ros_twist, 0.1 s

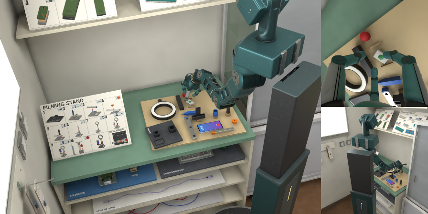R 620 -249 70, 29 -3 -96, -95 10 -29, 49, tips 0 -33 153, 28 16 153, -28 16 153. Base. Camera -513 991 1375, 58 -51 -64, -71 -70 -7

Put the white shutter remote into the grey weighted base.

twist: {linear: {x: 0.005, y: -0.001, z: -0.005}, angular: {x: 0.00, y: 0.00, z: 0.00}}
gripper: {position: 0.050}
thumb: {thumb_x: 0.000, thumb_y: 0.000, thumb_z: 0.000}
index: {index_x: 0.000, index_y: 0.000, index_z: 0.000}
middle: {middle_x: 0.000, middle_y: 0.000, middle_z: 0.000}
cmd_vel: {linear: {x: 0.000, y: 0.000}, angular: {z: 0.00}}
